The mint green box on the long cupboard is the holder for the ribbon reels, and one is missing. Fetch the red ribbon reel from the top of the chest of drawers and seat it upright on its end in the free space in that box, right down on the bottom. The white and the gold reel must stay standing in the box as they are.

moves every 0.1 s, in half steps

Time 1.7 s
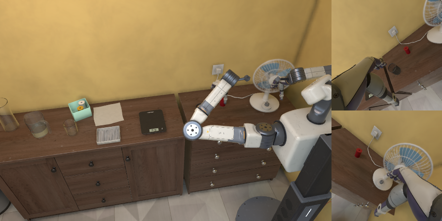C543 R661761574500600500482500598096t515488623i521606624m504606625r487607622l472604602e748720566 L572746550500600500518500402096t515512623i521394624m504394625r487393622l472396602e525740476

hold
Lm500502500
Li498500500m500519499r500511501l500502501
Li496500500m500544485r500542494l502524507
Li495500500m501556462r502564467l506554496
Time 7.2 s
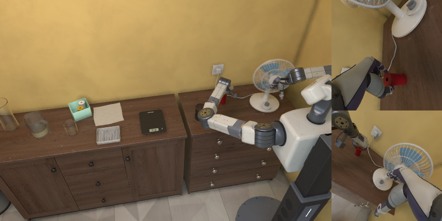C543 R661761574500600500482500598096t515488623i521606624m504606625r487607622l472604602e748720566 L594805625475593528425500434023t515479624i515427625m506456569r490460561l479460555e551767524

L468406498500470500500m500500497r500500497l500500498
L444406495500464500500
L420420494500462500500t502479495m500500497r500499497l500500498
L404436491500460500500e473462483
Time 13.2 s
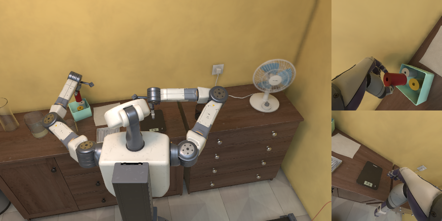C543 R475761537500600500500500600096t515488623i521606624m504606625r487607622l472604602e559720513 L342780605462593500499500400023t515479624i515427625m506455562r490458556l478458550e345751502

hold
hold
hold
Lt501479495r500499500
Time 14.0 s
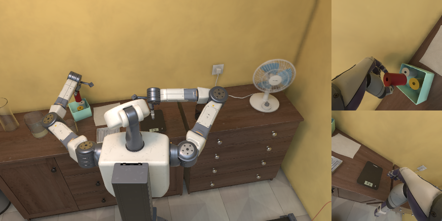C543 R475761536500600500500500600096t515488623i521606624m504606625r487607622l472604602e558720513 L342780605462593500499500400023t515479624i515427625m506455562r490457556l478458550e344751502

L496500500
L476506501
L456512500500498500500
L448528500
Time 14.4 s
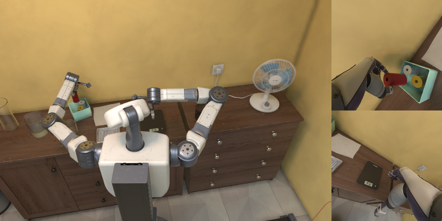C543 R475761536500600500500500600096t515488623i521606624m504606625r487607622l472604602e558720513 L336782605462593500499499400023t515479624i515427625m506455562r490457556l478458550e344751501

L454544500502498500500
L470558501
L488560501500498500500
L498564500
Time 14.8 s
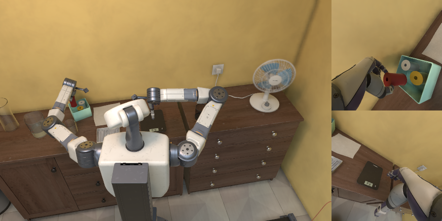C543 R475761536500600500500500600096t515488623i521606624m504606625r487607622l472604602e558720513 L331793605463593500501500400023t515479624i515427625m506455562r490457556l478458550e343755500

L502562500
L502564500
L500562500
L500554500
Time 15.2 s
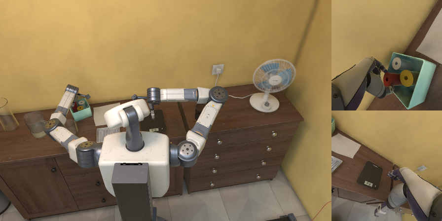C543 R475761536500600500500500600096t515488623i521606624m504606625r487607622l472604602e558720513 L331806605462593499501500400023t515479624i515427625m506455562r490457556l478458550e344760499

L500542500
L502532498
L500522500
hold
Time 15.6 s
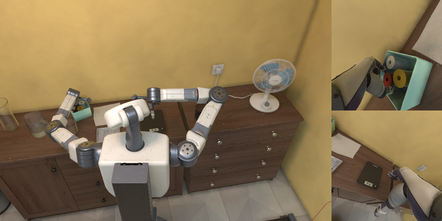C543 R475761536500600500500500600096t515488623i521606624m504606625r487607622l472604602e558720513 L331812605462593500501500400023t514479624i515427625m506455562r490457556l478458550e345763499

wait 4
Lt501489498i502511498
Lt500501500i500501500
Lt500502500i500498500
Lt500504500i500496500
Lt500503500
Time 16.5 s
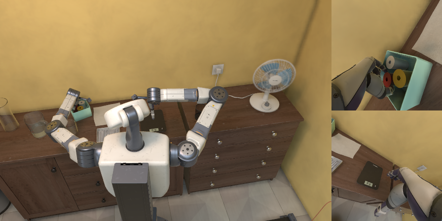C543 R475761536500600500500500600096t515488623i521606624m504606625r487607622l472604602e558720513 L331812605462593500501500400028t514482624i515423625m506455562r490457556l478458550e345763499

L500502500
Lt500502500m500501504r500502503l500501503
Li500499500m500501506r500503504
L500490500t501501500r500502507l501502506
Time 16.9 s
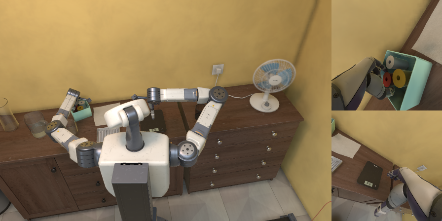C543 R475761536500600500500500600096t515488623i521606624m504606625r487607622l472604602e558720513 L331812605462593500501500400031t514485624i515422625m506456567r490459559l478459553e345763499

L500476500m500500506l501501503e494484500
L500456500m500500506r500501503
L500438498r500500502l501501503
L506420492t500512500i500488500m500500503r500500502
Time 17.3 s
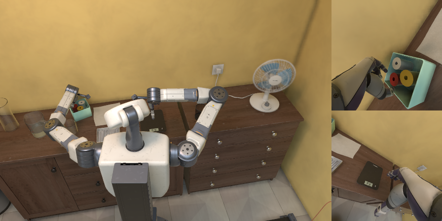C543 R475761536500600500500500600096t515488623i521606624m504606625r487607622l472604602e558720513 L331802605462593500501500400031t515485624i515421625m506456573r490460564l479461557e344760499

L511406484t500514500i500486500r500500502
L521404469r500500502l500500502
L534412452
L541432442
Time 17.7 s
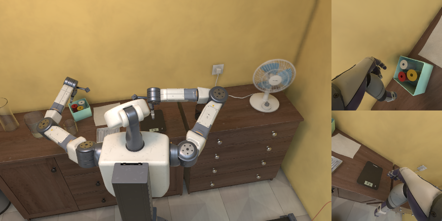C543 R475761536500600500500500600096t515488623i521606624m504606625r487607622l472604602e558720513 L337784598462593500500500400051t515499624i515408625m506456574r490460566l479461560e339754495

L539456444
L528476459e479490473
L513492481e490490490
L504500496
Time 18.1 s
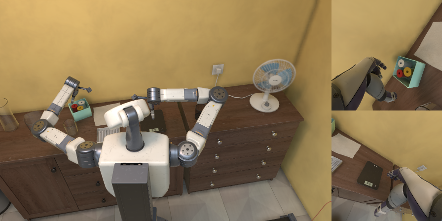C543 R475761536500600500500500600096t515488623i521606624m504606625r487607622l472604602e558720513 L341779591462593500501500400052t515499624i515408625m506456574r490460566l479461560e335752490

hold
hold
hold
hold
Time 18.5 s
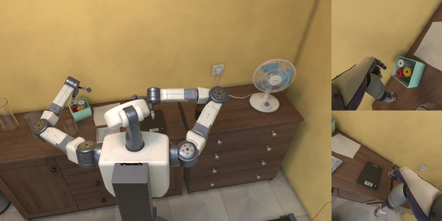C543 R475761536500600500500500600096t515488623i521606624m504606625r487607622l472604602e558720513 L341780591462593500501500400052t515499624i515408625m506456574r490460566l479461560e335751490

hold
L500500500
hold
hold
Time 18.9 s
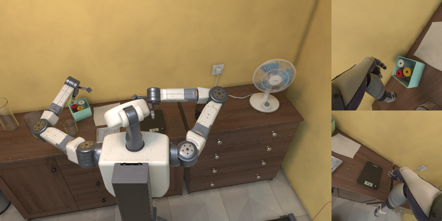C543 R475761536500600500500500600096t515488623i521606624m504606625r487607622l472604602e558720513 L341780591462593500501500400052t515499624i515408625m506456574r490460566l479461560e335751490

done
